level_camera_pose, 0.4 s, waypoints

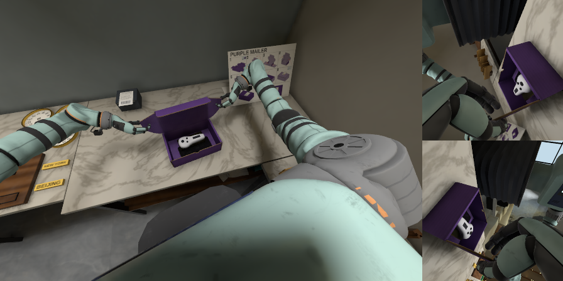R 46 477 499, -81 57 11, -13 1 -99, 20, tips 13 23 104, 17 56 105, 3 57 105. L -272 478 362, 48 57 67, -81 -1 59, 19, tips 13 -25 103, 18 -55 105, 3 -58 105. Base. Head -26 57. Camera 664, 1 86 52, 100 -2 0
R511619375419557511487501401020t500500500i500500500m500500500 L432619341548557567419499559019t500500500i500500500m500500500 B500500500 E500500

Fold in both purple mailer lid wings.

R512619374419557512486501401009t500504500i500493500m500492500 L432619340547557567419499558011t500497501i500506501m500506501
